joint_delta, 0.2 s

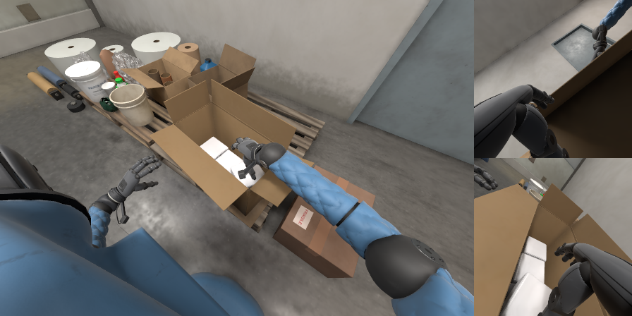R joints 85 -13 -87 60 44 -41 17, 610 238 446, 7 8 -99, 46 88 10, 96, tips 17 -26 115, 31 119 115, 6 120 116, -19 119 114. L joints 9 12 59 55 132 -87 -124, 385 525 377, 89 -12 -44, -43 6 -90, 96, tips 17 13 122, 29 -106 123, 6 -107 125, -18 -107 121. Torso joints 14. Camera 297 45 990, 47 34 -82, 59 -81 0

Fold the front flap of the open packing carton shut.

R534533519586460441607500t500501501i500496503m500496503r500496503 L500500500500500501500500t500500500i500500500m500500500
